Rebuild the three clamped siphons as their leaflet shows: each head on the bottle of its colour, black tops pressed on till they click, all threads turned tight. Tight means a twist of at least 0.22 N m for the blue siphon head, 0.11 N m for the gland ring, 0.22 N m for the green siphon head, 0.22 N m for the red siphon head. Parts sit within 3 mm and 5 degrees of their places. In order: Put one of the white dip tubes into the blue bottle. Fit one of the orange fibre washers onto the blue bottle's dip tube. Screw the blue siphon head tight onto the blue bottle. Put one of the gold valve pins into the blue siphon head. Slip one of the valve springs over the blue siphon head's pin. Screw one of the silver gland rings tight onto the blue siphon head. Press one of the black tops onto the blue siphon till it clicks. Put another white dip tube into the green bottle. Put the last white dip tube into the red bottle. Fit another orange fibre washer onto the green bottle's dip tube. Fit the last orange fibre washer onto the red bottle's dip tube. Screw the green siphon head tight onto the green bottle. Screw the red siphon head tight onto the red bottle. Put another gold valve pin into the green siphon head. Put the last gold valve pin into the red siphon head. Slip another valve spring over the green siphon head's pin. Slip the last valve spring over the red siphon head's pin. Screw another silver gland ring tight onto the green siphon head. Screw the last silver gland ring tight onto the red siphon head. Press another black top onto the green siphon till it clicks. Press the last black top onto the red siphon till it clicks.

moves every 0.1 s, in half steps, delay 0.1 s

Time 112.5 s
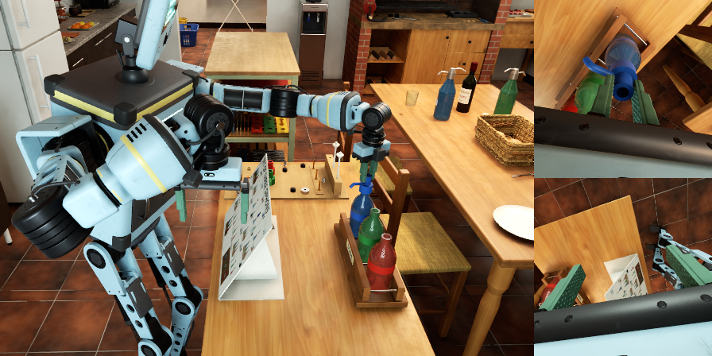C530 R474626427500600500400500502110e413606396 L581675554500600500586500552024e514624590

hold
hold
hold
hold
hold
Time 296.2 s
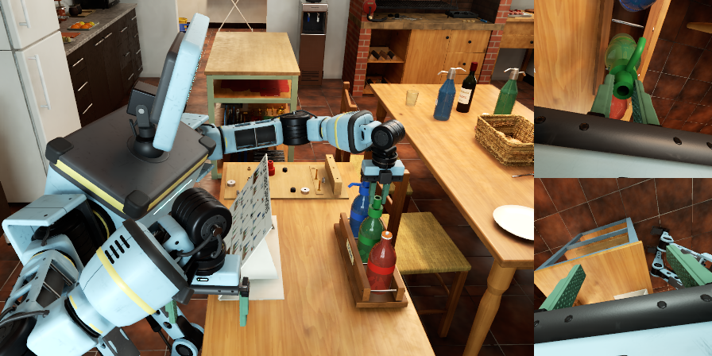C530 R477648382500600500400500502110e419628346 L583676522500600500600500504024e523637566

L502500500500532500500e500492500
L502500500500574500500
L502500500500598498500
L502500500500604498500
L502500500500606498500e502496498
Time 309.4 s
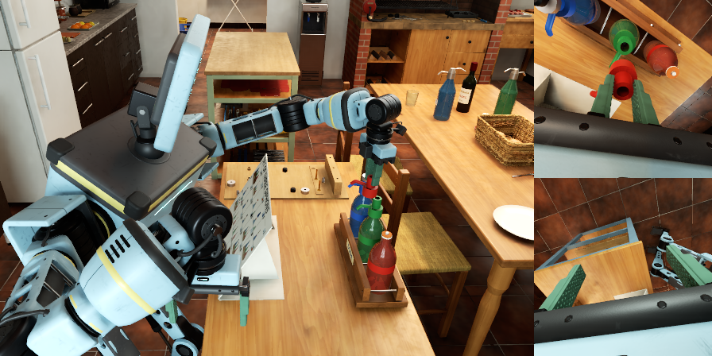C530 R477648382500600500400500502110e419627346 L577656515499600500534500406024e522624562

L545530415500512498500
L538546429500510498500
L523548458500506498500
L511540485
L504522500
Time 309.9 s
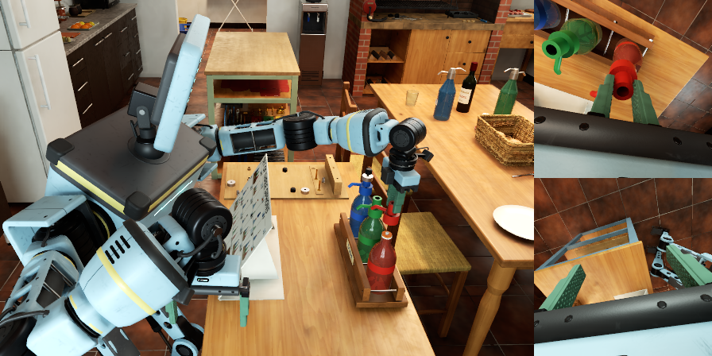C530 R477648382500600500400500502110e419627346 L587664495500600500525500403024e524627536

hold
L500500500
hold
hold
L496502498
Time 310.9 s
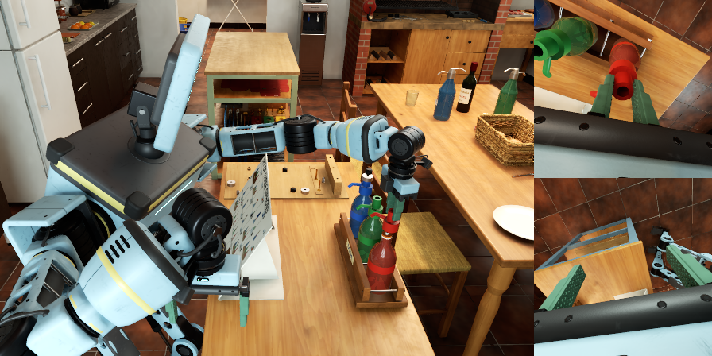C530 R477648382500600500400500502110e419627346 L587668493500600500525500403024e525629536

L495506492
L494506494
L494508496
L498508496
L500508498500496502500
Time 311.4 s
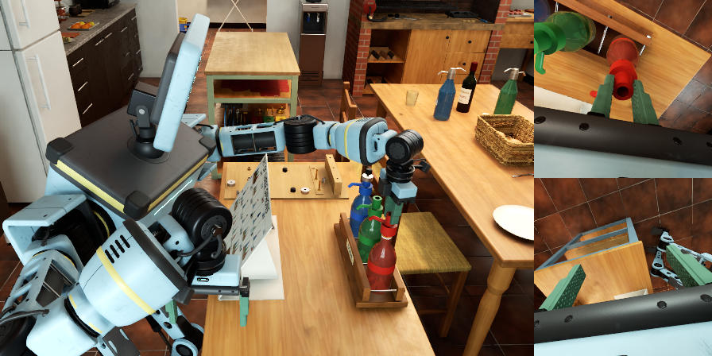C530 R477648382500600500400500502110e419627346 L585669491500600500525500403024e525629537

L500510498500488502500
L498510500498460500500
L500510502500432500500
L500510502500418500500
L500510500500420500500e500502506
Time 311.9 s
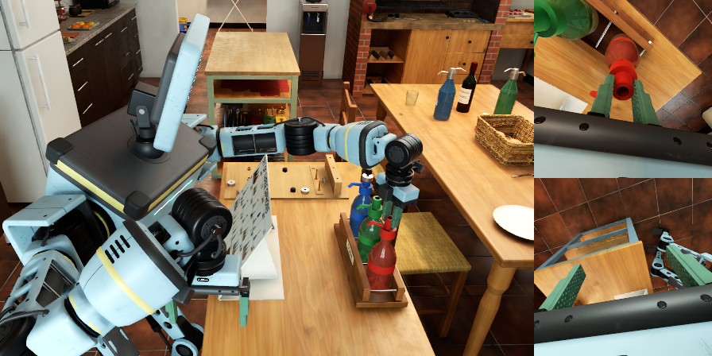C530 R477648382500600500400500502110e419627346 L585672491500600500558500419024e525631537

L500510500500434500500e497500508
L500510500500456500500e500502504
L500508500498478500500
L500512502500492500500
L502508502
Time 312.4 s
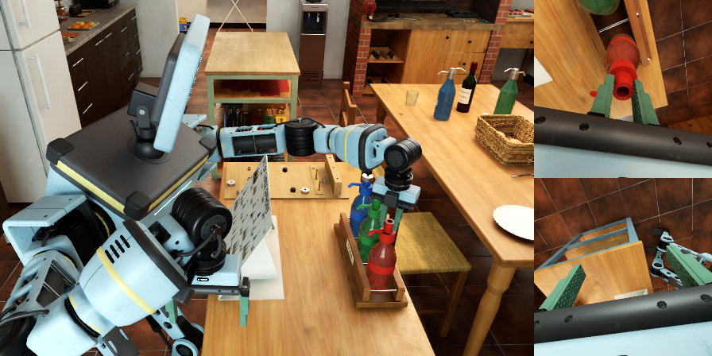C530 R477648382500600500400500502110e419628346 L585675491500600500587500451024e525631538

hold
hold
L502508500500544500500
L502508500500588500500
L502508500500606500500
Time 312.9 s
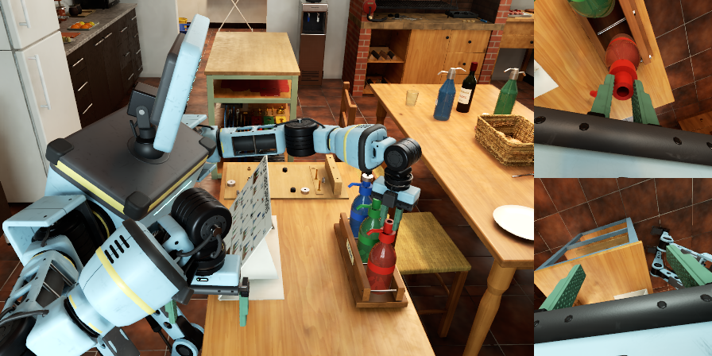C530 R477648382500600500400500502110e419628346 L585675491500600500569500427024e525632538

L502508500500606498500e502498502
L502508500500606498500
L502508500500606498500
L502508500500608498500
L502506500500608498500
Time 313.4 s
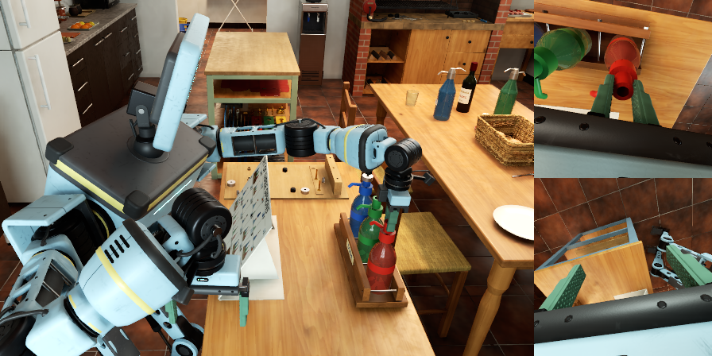C530 R477648382500600500400500502110e419627346 L585675491499600500487500401024e525632538

L500506500500606498500
L500506500500606498500e502498504
L500506500500608498500
L500506502500608498500
L500506502500608498500
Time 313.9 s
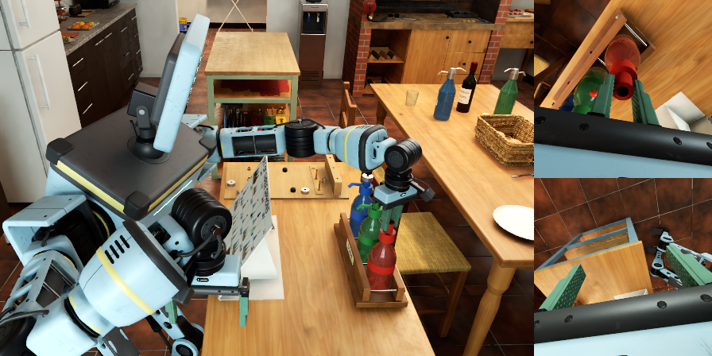C530 R477648382500600500400500502110e419627346 L585675491499600500406499465024e525632537

L500506502500606498500
L500506502500606498500e499496508
L500506502500608498500
L500506502500608498500
L500506502500608498500
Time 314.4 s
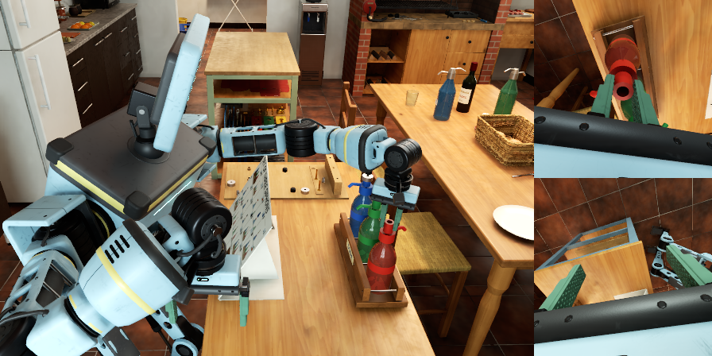C530 R477648382500600500400500502110e419627346 L585675491499600500414499551024e525632538

L502506502500608498500
L502506502500608498500
L502506502500606498500e499498508
L502506502500606498500
L502504502500608498500
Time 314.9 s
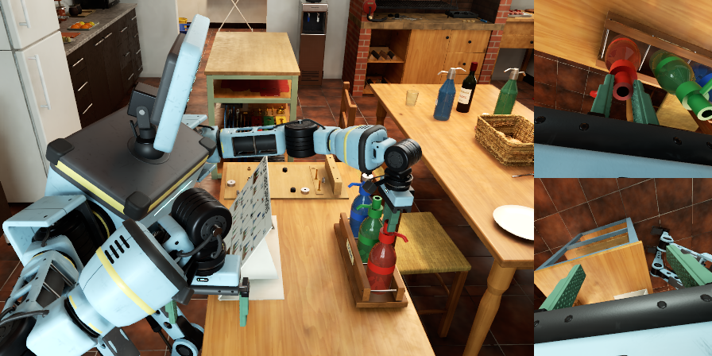C530 R477648382500600500400500502110e419628346 L584675491499600500495500600024e525632538

L502504502498600498500
L502504502498564498500
L502504502498524498500
hold
hold
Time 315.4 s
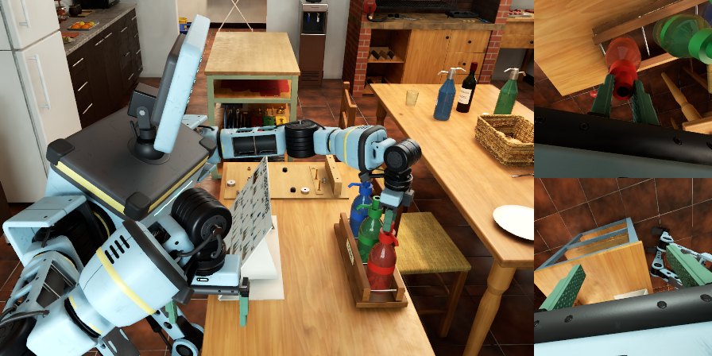C530 R477648382500600500400500502110e419628346 L584675491499600500550500587024e526633538

L500500500500500500500
hold
hold
hold
L500500500500500500510
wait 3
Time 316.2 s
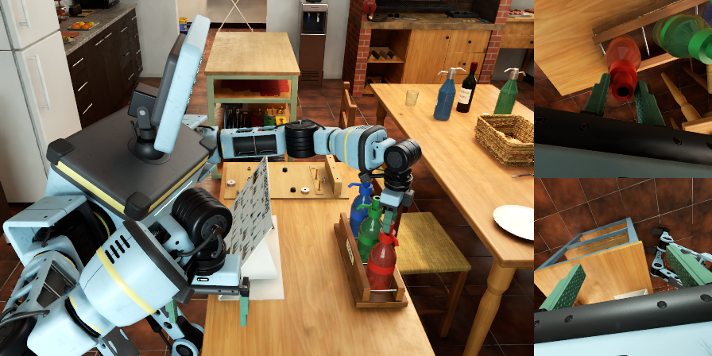C530 R477648382500600500400500502110e419628346 L584675491499600500549500587034e526633538

L502500500500484500500
L502500500498444500500
L502502500498410500500
L502502502500396500500
L500500500500394500500e500496502
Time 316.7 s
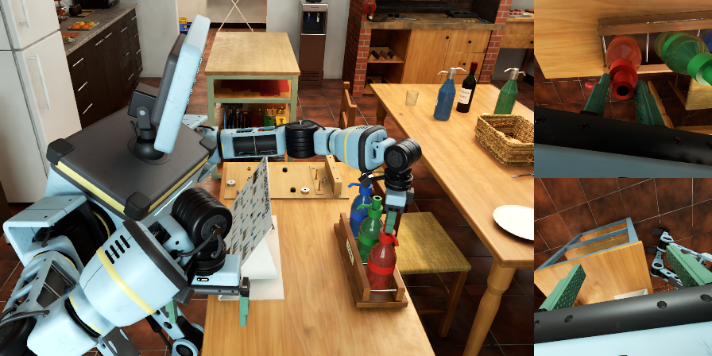C530 R477648382500600500400500502110e419628346 L585675491500600499514501599034e526633538

L498500500500394500500
L500500500500394500500
L500500500500394502500
L500500500500392502500e498496498
L500500500500392500500
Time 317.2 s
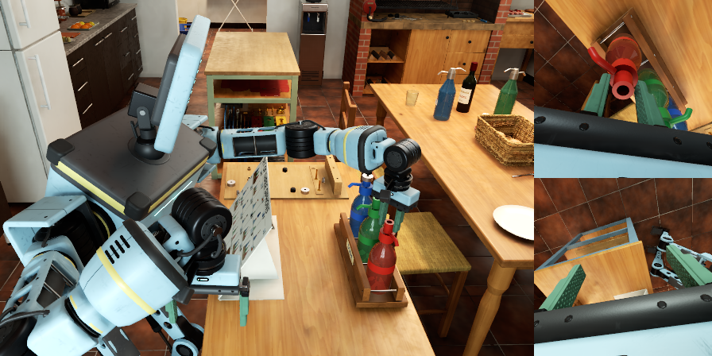C530 R477648382500600500400500502110e419628346 L585675491500600500424500565034e526633538

L500500500500394500500
L500500500498394500500
L500500500500394500500e500498500
L500502502500394502500
L500500500498394502500
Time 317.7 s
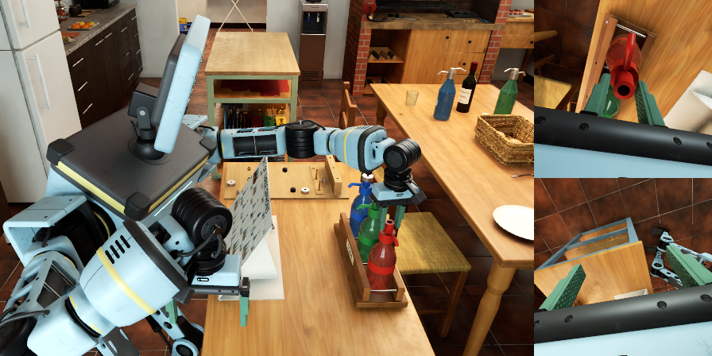C530 R477648382500600500400500502110e419628346 L585675491500600500404500471034e526633538

L500500500498394500500
L500500500500394500500e500494500
L500500500500394502500
L500498500500394500500
L500502500500394500500
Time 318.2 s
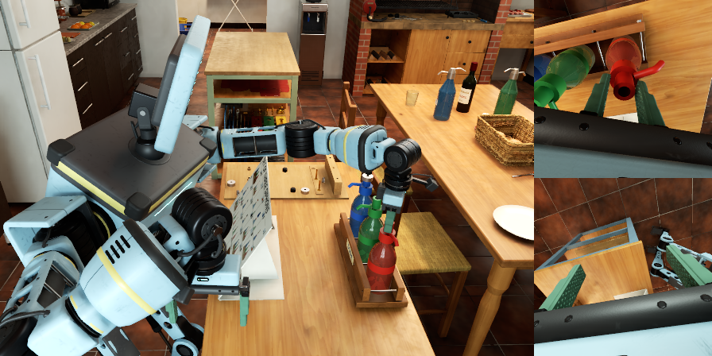C530 R477648382500600500400500502110e419628346 L585675491500600500483500401034e526633538

L500500500498394500500e500498504
L500500500498394500500
L500500500500394500500
L500502500500394502500
L500500500498394502500e500496502
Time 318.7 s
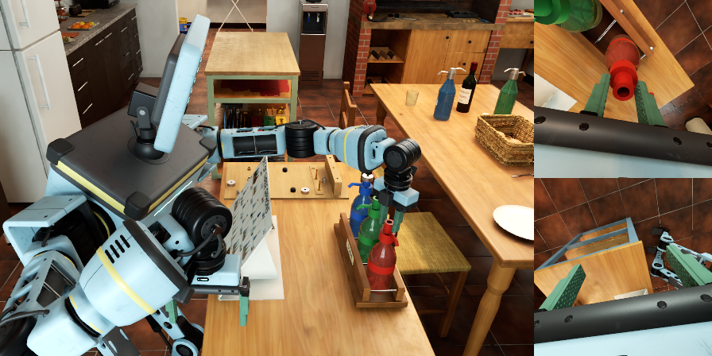C530 R477648382500600500400500502110e419628346 L585675491500600500567500426034e526633538

L500500500498392500500
L500500500500410500466
L500500500500452500500
L500500500
hold
